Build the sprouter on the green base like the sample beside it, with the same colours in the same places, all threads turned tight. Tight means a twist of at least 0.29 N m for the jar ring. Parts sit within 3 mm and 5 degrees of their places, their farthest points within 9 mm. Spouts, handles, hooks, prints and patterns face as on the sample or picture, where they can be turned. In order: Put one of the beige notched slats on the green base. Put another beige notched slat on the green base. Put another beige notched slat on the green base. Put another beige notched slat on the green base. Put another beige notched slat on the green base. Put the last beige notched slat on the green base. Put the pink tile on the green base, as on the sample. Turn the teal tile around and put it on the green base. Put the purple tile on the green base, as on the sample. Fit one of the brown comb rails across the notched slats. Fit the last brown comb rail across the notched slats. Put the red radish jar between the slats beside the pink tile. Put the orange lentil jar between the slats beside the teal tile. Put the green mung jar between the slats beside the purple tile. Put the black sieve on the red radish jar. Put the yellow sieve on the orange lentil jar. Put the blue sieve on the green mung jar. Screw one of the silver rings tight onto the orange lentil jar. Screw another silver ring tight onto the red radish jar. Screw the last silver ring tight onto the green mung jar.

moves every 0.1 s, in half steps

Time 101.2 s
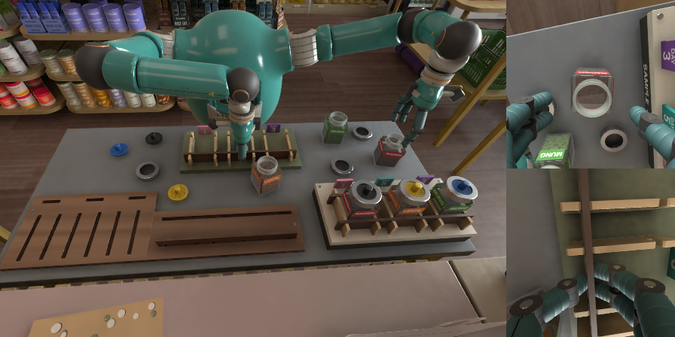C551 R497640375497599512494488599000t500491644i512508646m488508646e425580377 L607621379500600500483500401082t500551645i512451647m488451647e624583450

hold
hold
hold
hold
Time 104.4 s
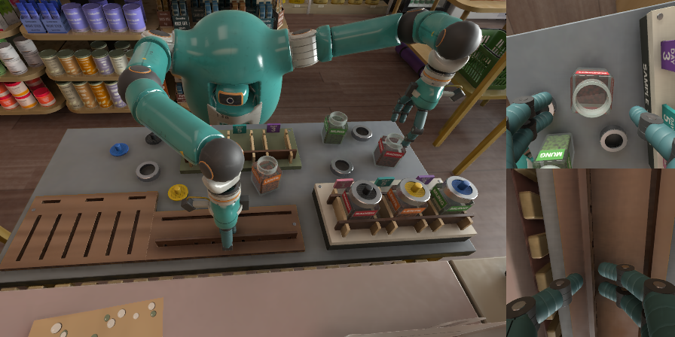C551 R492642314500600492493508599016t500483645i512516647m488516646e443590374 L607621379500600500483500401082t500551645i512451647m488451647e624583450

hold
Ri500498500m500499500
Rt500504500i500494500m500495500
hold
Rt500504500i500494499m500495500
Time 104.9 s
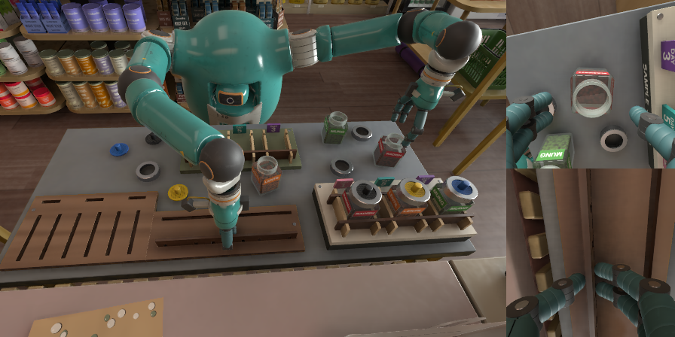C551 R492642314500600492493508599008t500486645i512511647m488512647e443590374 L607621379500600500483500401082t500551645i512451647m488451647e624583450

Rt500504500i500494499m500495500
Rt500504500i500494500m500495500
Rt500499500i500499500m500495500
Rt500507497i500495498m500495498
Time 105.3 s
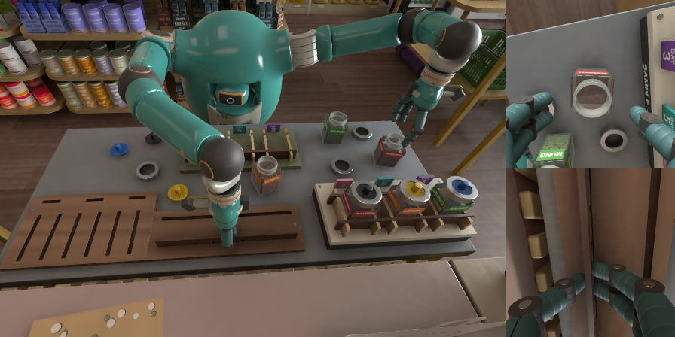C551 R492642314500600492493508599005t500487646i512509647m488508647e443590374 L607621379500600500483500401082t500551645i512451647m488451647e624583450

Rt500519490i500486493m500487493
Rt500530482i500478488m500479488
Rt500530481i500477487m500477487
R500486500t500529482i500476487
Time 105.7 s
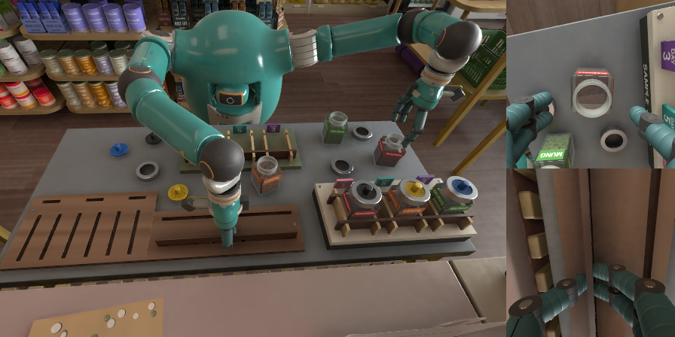C551 R492642314499600492493508599000t500490644i512508646m488508646e443590374 L607621379500600500483500401082t500551645i512451647m488451647e624583450

R500464500
R503438510
R504420526t500528483e495450514
R505418546
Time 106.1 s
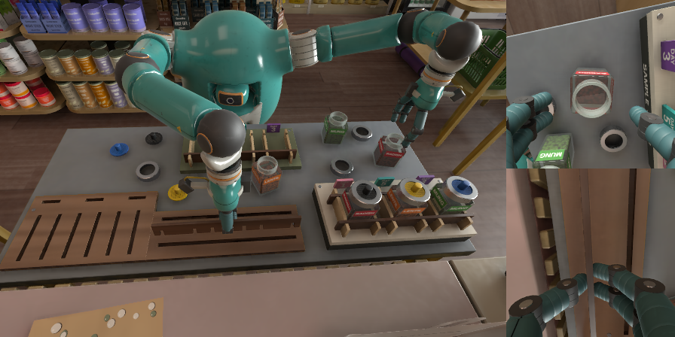C551 R493628318499600492493508599000t500491644i512508646m488508646e443584376 L607621379500600500483500401082t500551645i512451647m488451647e624583450

R504428568502500500500
R505446584
R506462594
R508476600504500500500e453468515
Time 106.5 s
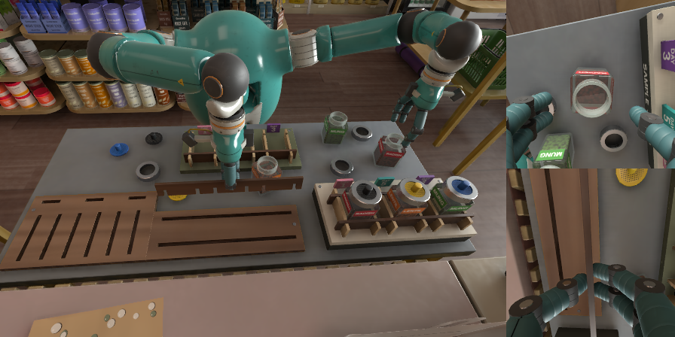C551 R493617336499600492493508599000t500491644i512508646m488508646e432574379 L607621379500600500483500401082t500551645i512451647m488451647e624583450

R508484604e457470517
R508492604504500500500e465476514
R508494604e473478514
R508500604504500500500e477482513
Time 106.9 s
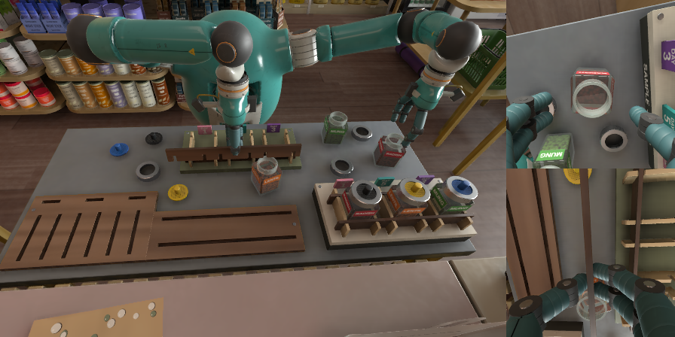C551 R494616359499600493493507599000t500491644i512508646m488508646e424568382 L607621379500600500483500401082t500551645i512451647m488451647e624583450

R508498604504500500500e485478515
R508504604
R508510604504500500500
R508528596
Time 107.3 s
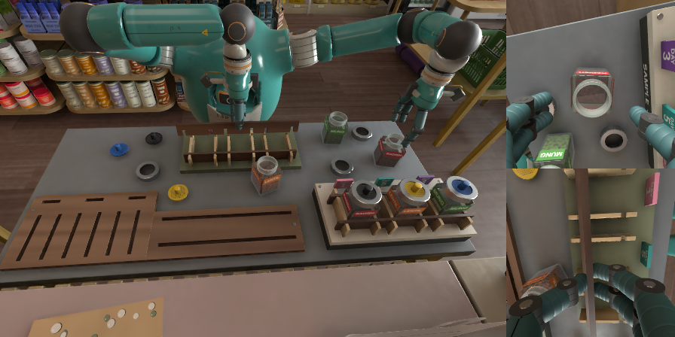C551 R496618382499600494493506600000t500491644i512508646m488508646e421565385 L607621379500600500483500401082t500551645i512451647m488451647e624583450

R507546584504500502500e508496502
R506556558e508504496
R502554528t500527484i500475486m500476487e505514490
R500538508e502512492
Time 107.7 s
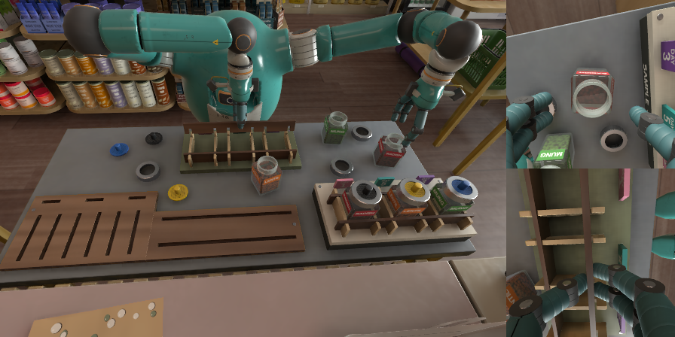C551 R496629392498600495493505600000t500491644i512508646m488508646e423565384 L607621379500600500483500401082t500551645i512451647m488451647e624583450

R500516502
R500502500
hold
hold
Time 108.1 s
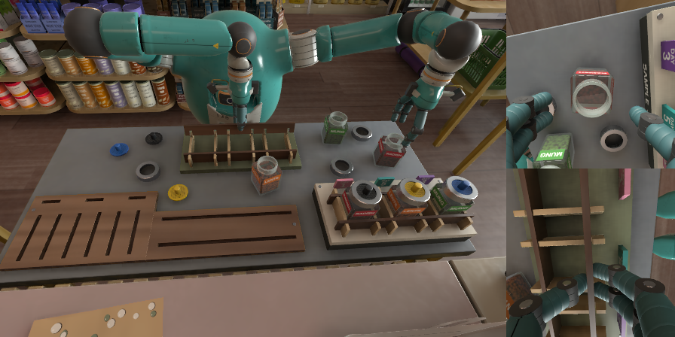C551 R496630392498600495493504600000t500491644i512508646m488508646e423566384 L607621379500600500483500401082t500550645i512451647m488451647e624583450

R500502498
R500504496502500500500
R500510498
R500514500
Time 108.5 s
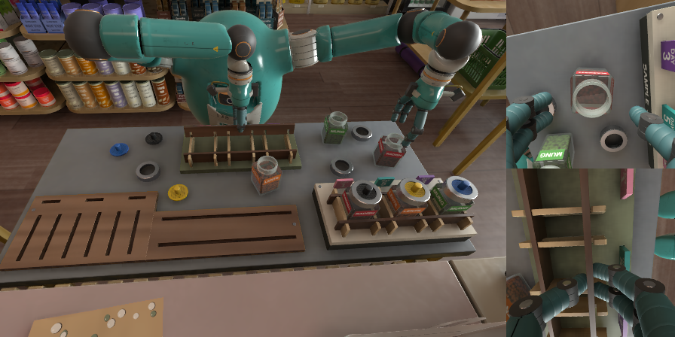C551 R496631392498600496493503600000t500491644i512508646m488508646e423567383 L607621379500600500483500401082t500551645i512451647m488451647e624583450

R500518500
R500518500
R500520500
R500518500
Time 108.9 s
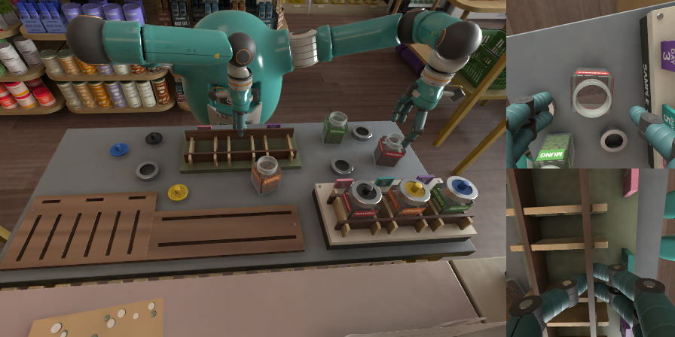C551 R496636392498600496493504600000t500491644i512508646m488508646e424569382 L607621379500600500483500401082t500551645i512451647m488451647e624583450

R500518500
R500518500
R500520498
R500522498
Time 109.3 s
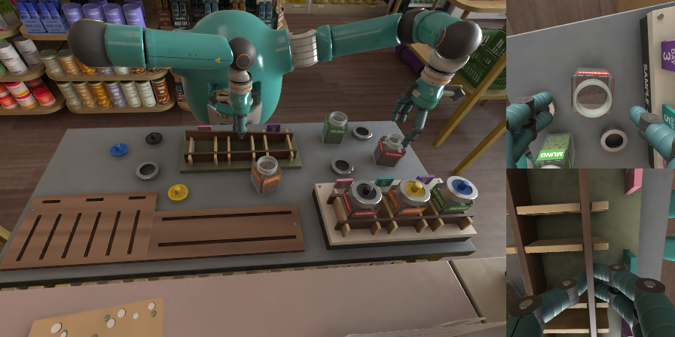C551 R496638392498600496493504600000t500491644i512508646m488508646e424570381 L607621380500600500483500401082t500551645i512451647m488451647e624583450

R500524498
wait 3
Rt500525486i500476487m500477487
Rt500513494i500488494m500488494
Rt500499500i500500501m500500501
Rt500498500i500502500m500502500
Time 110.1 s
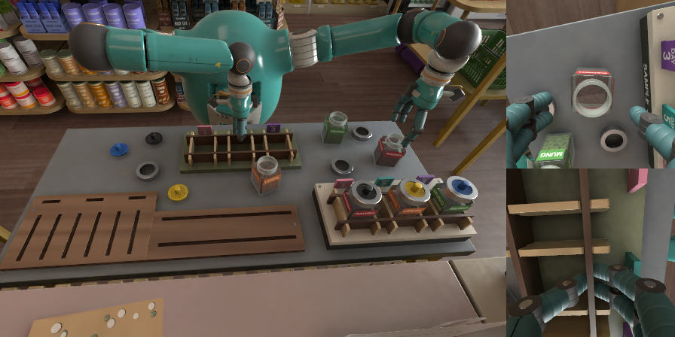C551 R496640392498600496493504600001t500490644i512509647m488509646e424571381 L607621379500600500483500401082t500551645i512451647m488451647e624583450

Rt500497500i500502500m500503500
Rt500497500i500503499m500503499
Rt500497500i500503500m500503500
Rt500499500i500503500
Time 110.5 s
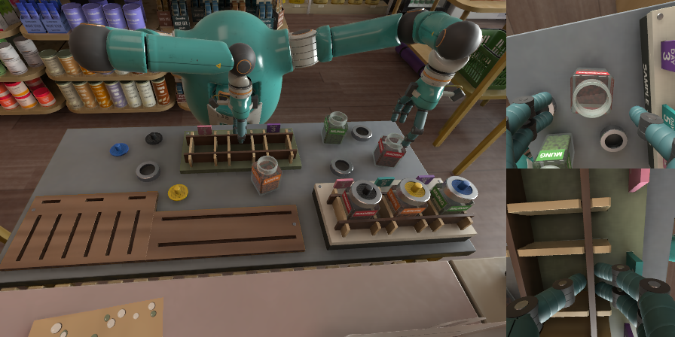C551 R496641392498600496493504600008t500486644i512512646m488512646e424572380 L607621379500600500483500401082t500551645i512451647m488451647e624583450

Rt500499500i500504500m500503500
Rt500499501m500503500
Rt500498501
R498484500 L500512498
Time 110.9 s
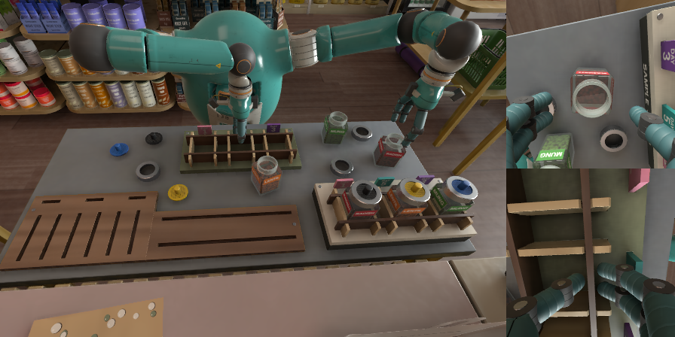C551 R496641392498600496493504600013t500485645i512515646m488515647e424572380 L607621379500600500483500401082t500551645i512451647m488451647e624583450

R498458500e495478512 L502528496500498500500
R476440497t500499500e469468522 L502540498502496500500
R442436496 L502548500
R413444493502500500500 L500548500
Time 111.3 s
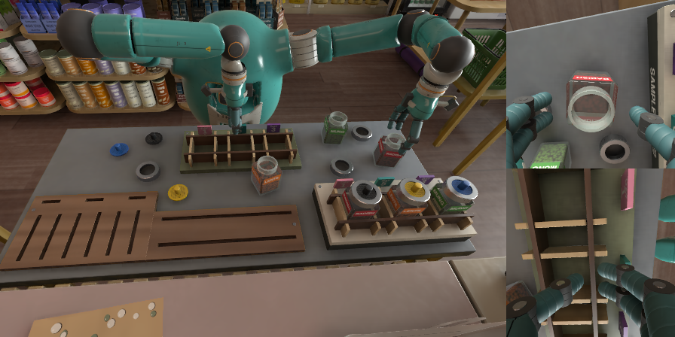C551 R490629391498600496493504600015t500484645i512516646m488515647e417567384 L607629379500600501485501401082t500551645i512451647m488451647e624584450

R401454492 L498542498
R397462490e398502542 L500528498
R397466490e401504550 L500512500
R397464490502500502500e407510554
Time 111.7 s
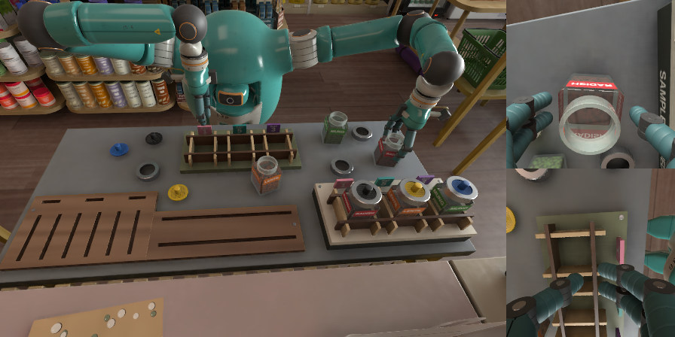C551 R468620389499600497493503600015t500483645i512516646m488516647e394567393 L607635379500600501485501401082t500551645i512451647m488451647e625585451

R395464490e413516557
R395464490e420520561
R395466490502500500500e428520565
R397464490
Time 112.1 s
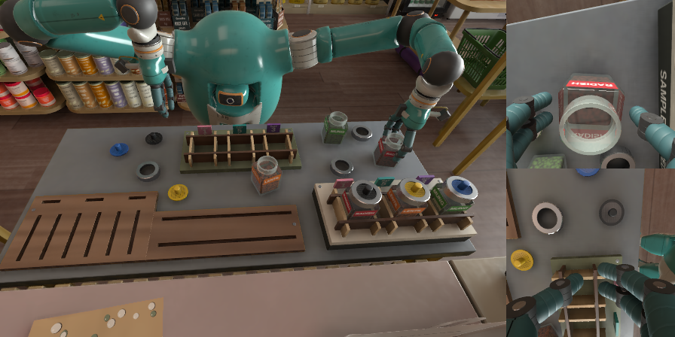C551 R445613387499600499493501600015t500483645i512516646m488516647e376572407 L607635379500600501485501401082t500551645i512451647m488451647e625585451

R397464490
R395468490502500502500
R395470490
R413488493
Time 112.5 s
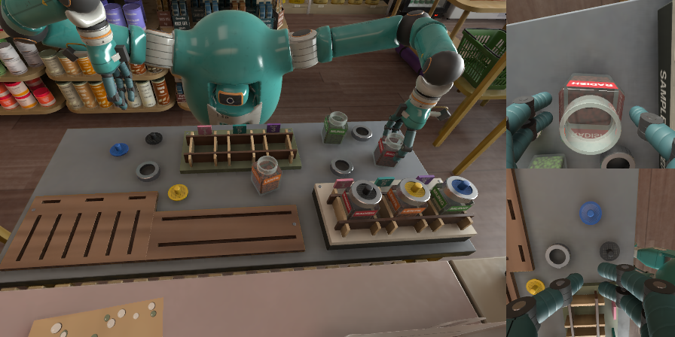C551 R423605385499600500493500600015t500483645i512516646m488516647e364577420 L607635379500600501485501401082t500551645i512451647m488451647e625585451

R442512496
R468518496
R488510497500500502500
hold
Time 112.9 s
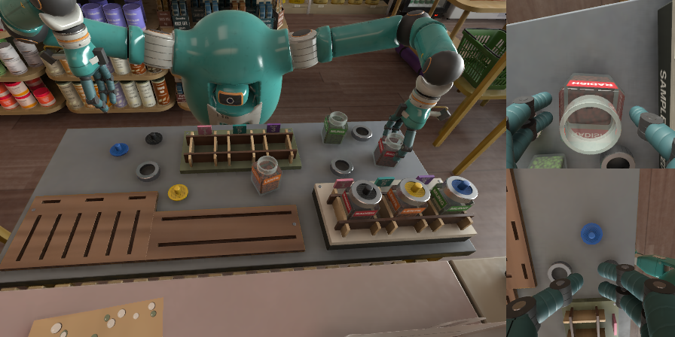C551 R414607384499600501493499600015t500483645i512516646m488516647e361580426 L607635379500600501485501401082t500551645i512451647m488451647e625585451

R502500500
Lt500498500
Lt500494500i500504500m500504500
Lt500494500
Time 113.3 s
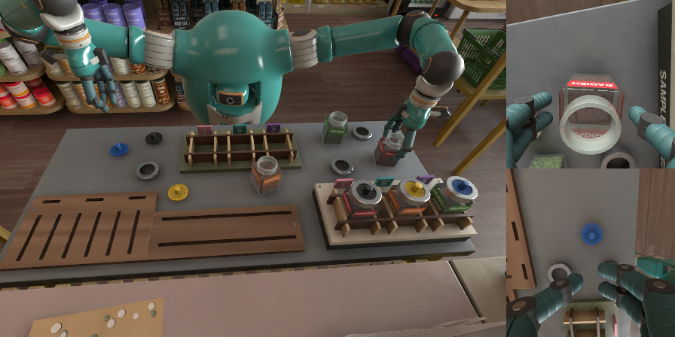C551 R414607384499600501493499600015t500483645i512516646m488516647e361580426 L607635379500600501485501401080t500549645i512451647m488451647e625585451

Lt500496500
Li500504500m500504500
Li500504500m500504500
Lt500498500i500504500m500504500
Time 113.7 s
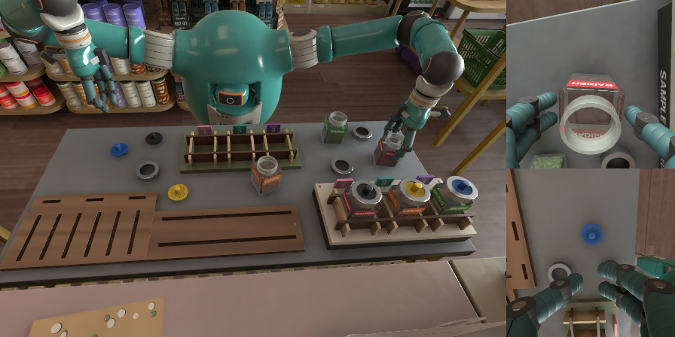C551 R414607384499600501493499600015t500483645i512516646m488516647e361580426 L607635379500600501485501401071t500545645i512457647m488457647e625585451

Lt500496500i500504500m500504500
Lt500495500i500505500m500505500
Lt500495500i500505500m500505500
Lt500495500i500505500m500505500
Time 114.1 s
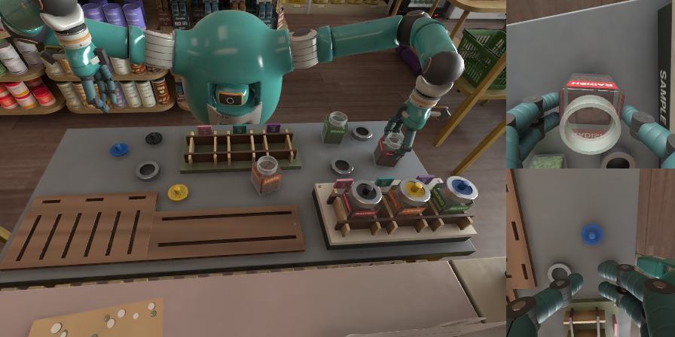C551 R414607384499600501493499600015t500483645i512516646m488516647e361580426 L607635379500600501485501401061t500540645i512462647m488462647e625585451

Lt500495500i500505500m500505500
Lt500501500i500505500m500501500
Lt500492499i500506499m500506499
Lt500478495i500515497m500516497
Lt500466490i500524494m500525494
Lt500465488i500526493m500526493
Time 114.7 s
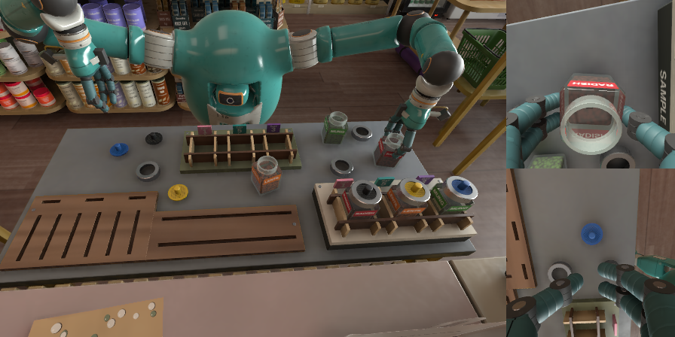C551 R414607384499600501493499600015t500483645i512516646m488516647e361580426 L607635379500600501485501401055t500537645i512464647m488464647e625585451

L496484500t500465488i500528492m500528492
L490458501
L464446502
L428448502500496500500
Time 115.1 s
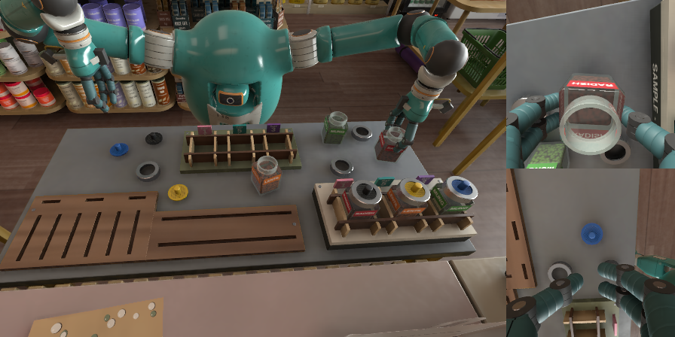C551 R414607384499600501493499600015t500483645i512516646m488516647e361580426 L603628379500600501485501401055t500536645i512464647m488464647e624584449

L404460502500494500500e486480465
L394476501e481476459
L390486501500496500500e477476451
L390490503502494500500e475478447
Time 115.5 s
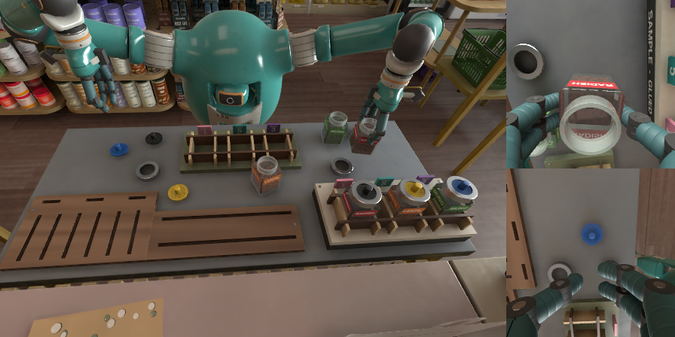C551 R414607384498600501493499600015t500483645i512516646m488516647e361580426 L581622379501600500489500401055t500536645i512464647m488464647e620579441

L390490501502494502500e468474444
L390490501500494502500
L390490503500494502500
L390490503500496502500
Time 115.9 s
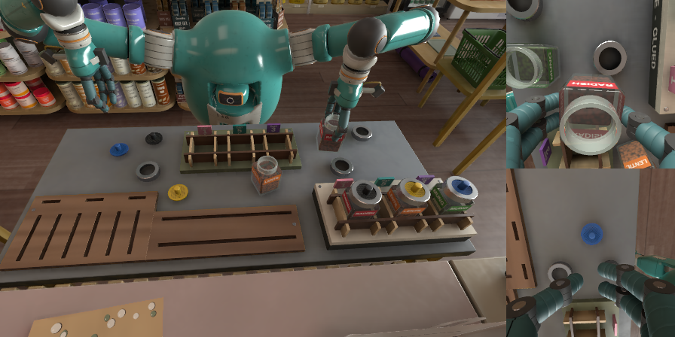C551 R414607384498600501493499600015t500483645i512516646m488516647e361579426 L557620379501600501493501400055t500536645i512464647m488464647e613574428

L390490501500496500500e442468439
L390492501500494500500e434468440
L390490501502494502500e428470442
L390490501500494502500
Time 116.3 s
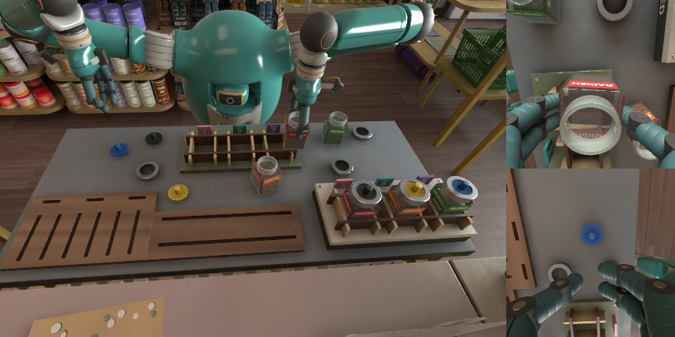C551 R414607384498600501493499600015t500483645i512516646m488516647e361580426 L532619379501600501497501400055t500536645i512464647m488464647e598567414

L392490503500494502500
L392490503500496502500
L390490501500496500500
L390490501500494500500e404478468
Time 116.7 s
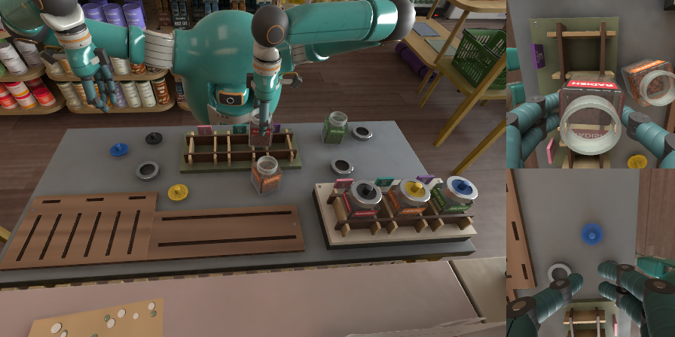C551 R414607384498600501493499600015t500483645i512516646m488516647e361579426 L508617380501600501501501400055t500536645i512464647m488464647e579562403

L390490503500494502500e402478478
L392490503500496502500
L392494501500496502500
L392500501500494502500
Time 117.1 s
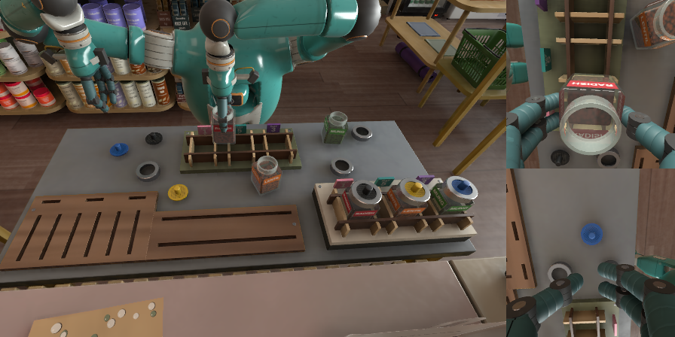C551 R414607384498600501493499600015t500483645i512516646m488516647e361580425 L484615380500600502505502400055t500536645i512464647m488464647e557559398

L416516501
L450532501498498500500
L480530499
L496514500
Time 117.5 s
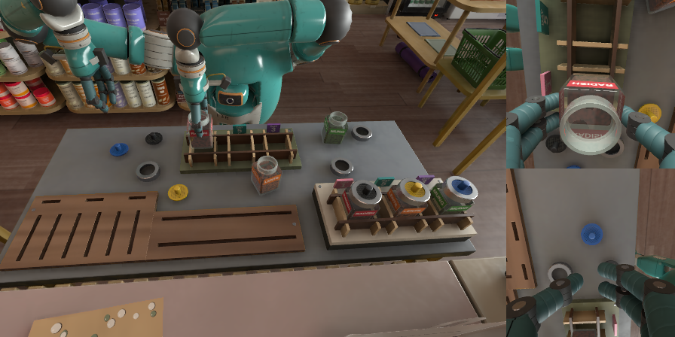C551 R414607384499600501493499600015t500483645i512516646m488516647e361580425 L471621380500600501507501400055t500536645i512464647m488464647e544561396

hold
hold
L500500500
L500504500
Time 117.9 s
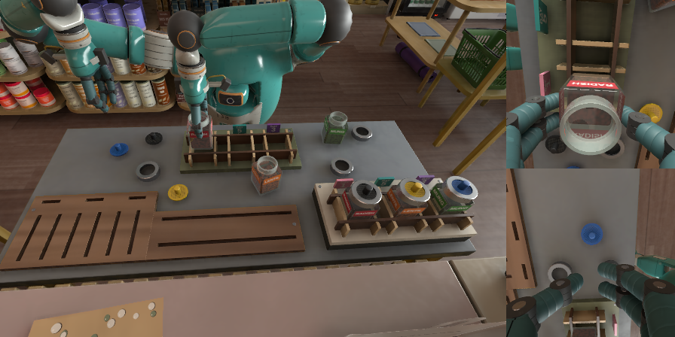C551 R414607384499600501493499600015t500483645i512516646m488516647e361580426 L471621380500600501507501400055t500536645i512464647m488464647e545561396

L500510502
L500514502
L500516500
L500522500
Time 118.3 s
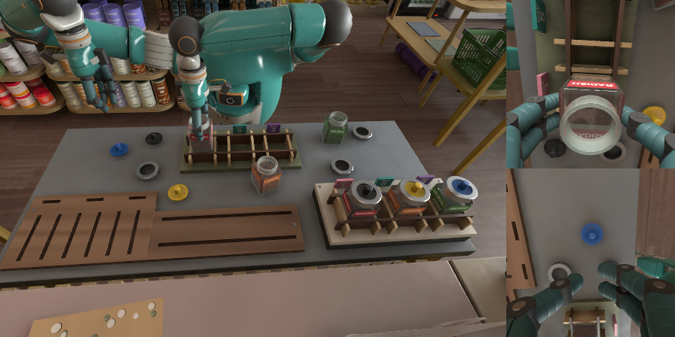C551 R414607384499600501493499600015t500483645i512516646m488516647e361580426 L471624380500600501507501400055t500536645i512464647m488464647e545563396

L500530500
L500534500
L500532500
L500518498
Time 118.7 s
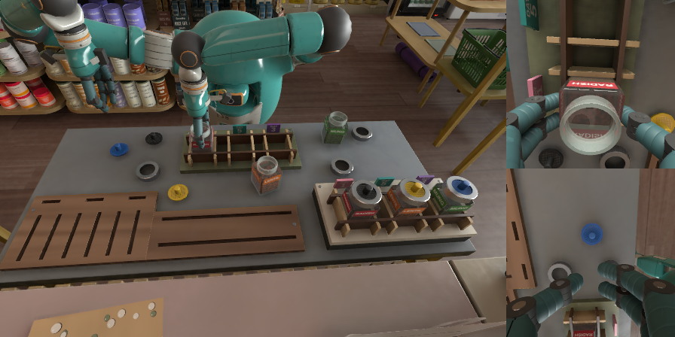C551 R414607384499600501493499600015t500483645i512516646m488516647e361580426 L471631380500600501507501400055t500536645i512464647m488464647e545565394

L500504500
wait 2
L500500500t500474493i500522495m500522495
Lt500491499i500508499m500508499
Lt500501500i500499500m500499500
Lt500502500i500498500m500498500
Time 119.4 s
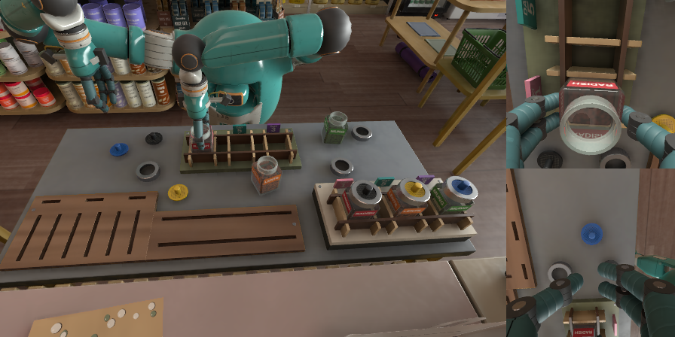C551 R414607384499600501493499600015t500483645i512516646m488516647e361580426 L471632380500600501507501400058t500538645i512463647m488463647e545566394

Lt500503500i500497500m500497500
Lt500504500i500496500m500496500
Lt500512500i500488500m500488500
hold
Lt500508500i500492500m500492500
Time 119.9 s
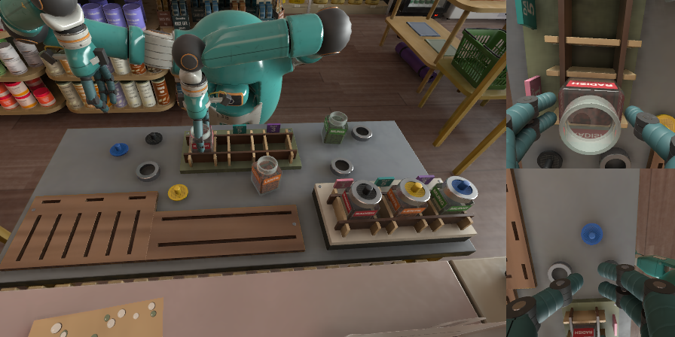C551 R414607384499600501493499600015t500483645i512516646m488516647e361580426 L471632380500600501507501400077t500548645i512453647m488453647e545566394

hold
L500496500
L500476500
L502450500
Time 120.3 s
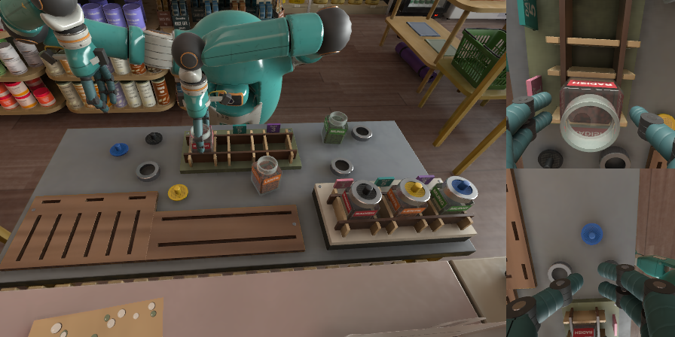C551 R414607384499600501493499600015t500483645i512516646m488516647e361580426 L471630380500600501507501400083t500551645i512451647m488450647e545565394

L510432495500498500500
L523426487500494500500
L550446471500488500500e535478514
L577470455500482500500e559488510
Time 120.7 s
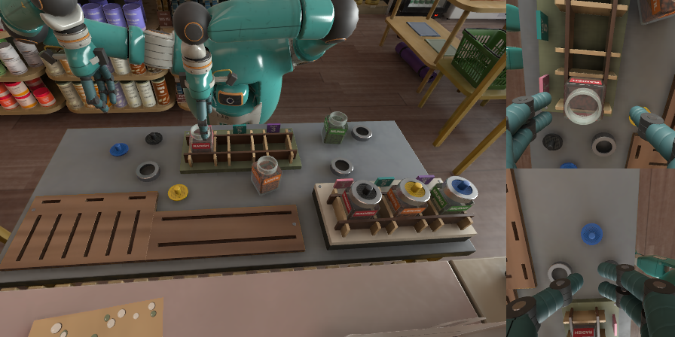C551 R414607384499600501493499600015t500483645i512516646m488516647e361580426 L477616377500600501512501401083t500551645i512451647m488450647e549560397

L591488446500480500500
L593496444500478500500
L591496444500478498500
L591496446500478498500
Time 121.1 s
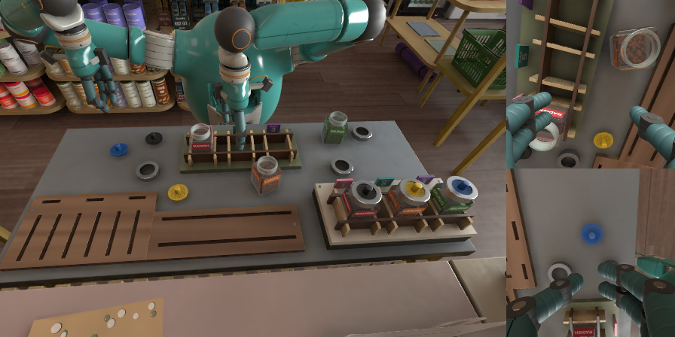C551 R414607384499600501493499600015t500483645i512516646m488516647e361580426 L497614365500600501528501404083t500551645i512451647m488450647e564561399

L589504448498478498500
L583514451498480498500
L558528464500488500500
L529536482500494500500
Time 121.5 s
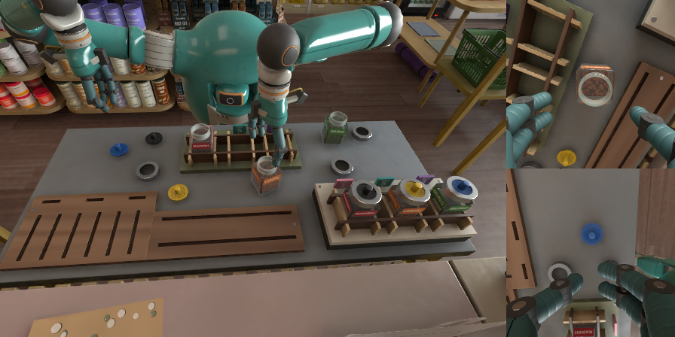C551 R414607384499600501493499600015t500483645i512516646m488516647e361580426 L514617355500600501541501409083t500551645i512451647m488450647e574565399

L510524493
hold
hold
hold
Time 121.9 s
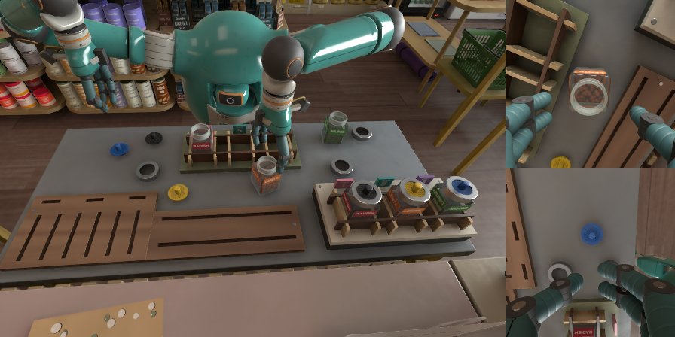C551 R414607384499600501493499600015t500483645i512516646m488516647e361580426 L515620354500600500542500409083t500551645i512451647m488450647e576566399

L498520502
L498540504
L500550502e504512494
L500552500
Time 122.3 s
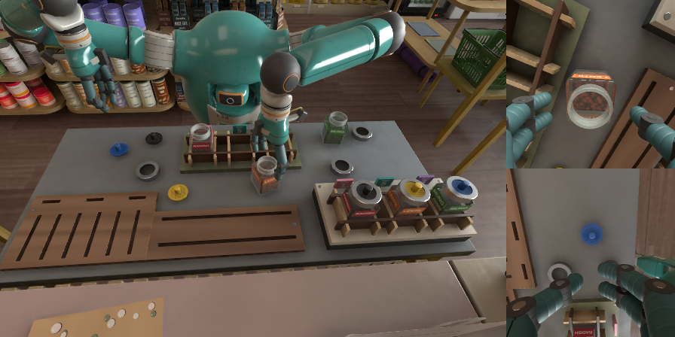C551 R414607384499600501493499600015t500483645i512516646m488516647e361580425 L515628355500600500542500409083t500551645i512451647m488450647e576568398

L500550500
L500542500
L500522500
L500506500
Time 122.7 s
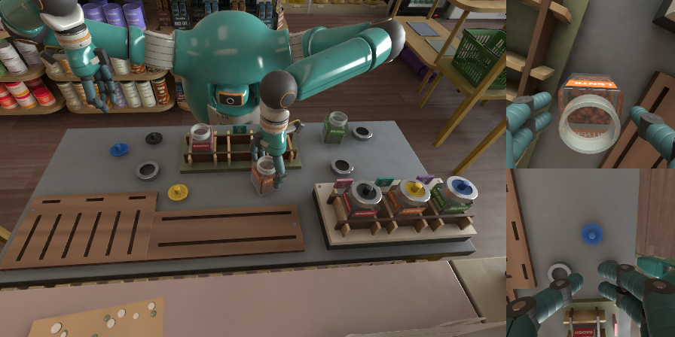C551 R414607384499600501493499600015t500483645i512516646m488516647e361580425 L515636355500600500542500409083t500551645i512451647m488450647e577571397

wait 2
Lt500494501i500503500m500503500
Lt500493501i500504500m500504500
Lt500494500m500504500
Lt500498500i500504500m500504500
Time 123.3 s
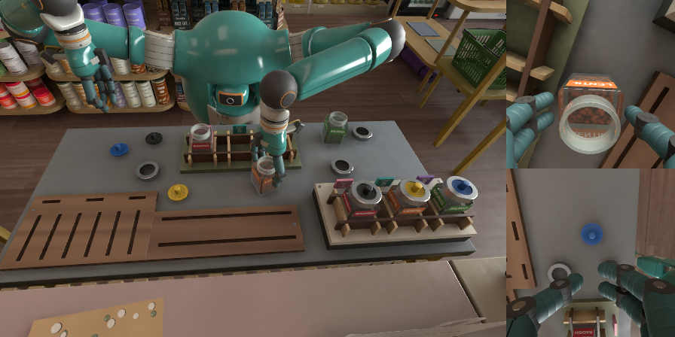C551 R414607384499600501493499600015t500483645i512516646m488516647e361580425 L515636355500600500542500409073t500544646i512454647m488454647e577571397

Li500504500m500505500
Li500504500
Lt500498500i500504500m500505500
Lt500496500i500505500m500505500
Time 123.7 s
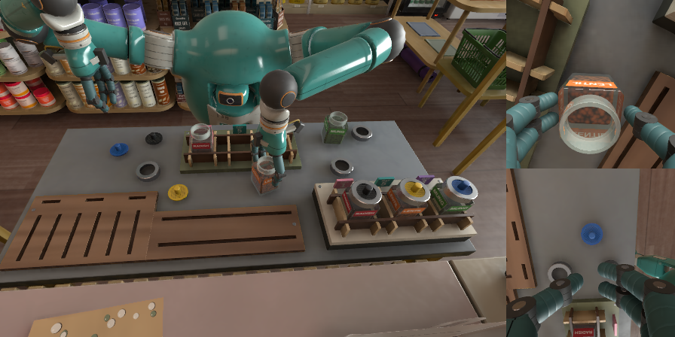C551 R414607384499600501493499600015t500483645i512516646m488516647e361580425 L515636355500600500542500409068t500544646i512458647m488459647e577571397

Li500505500m500505500
Lt500496500i500505500m500505500
Lt500495500i500505500m500505500
Li500505500m500505500
Lt500500499i500505500m500501500
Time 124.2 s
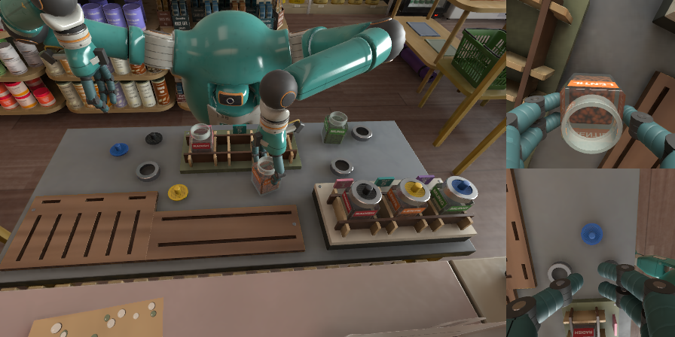C551 R414607384499600501493499600015t500483645i512516646m488516647e361580425 L515636355500600500542500409059t500540646i512464647m488464647e577571397

Lt500488497i500509498m500509498
Lt500474494i500518496m500519496
Lt500464489i500525493m500526493
L498496500i500525493
L498478500t500465488i500527492m500528492
L498454502
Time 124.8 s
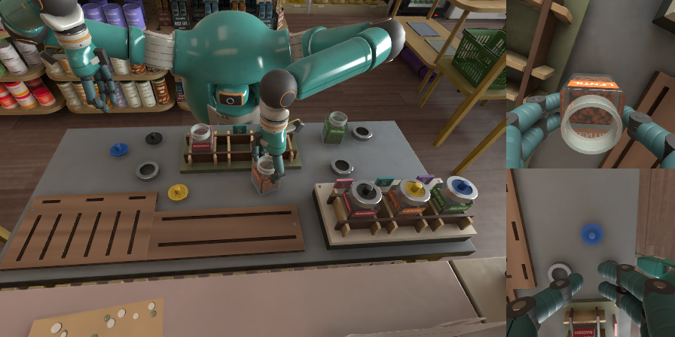C551 R414607384499600501493499600015t500483645i512516646m488516647e361580425 L515634355500600501542500409055t500537645i512465647m488465646e577570397

L495428508500502500500
L489414519500506500500
L478418537500514500500
L469436556500522500500
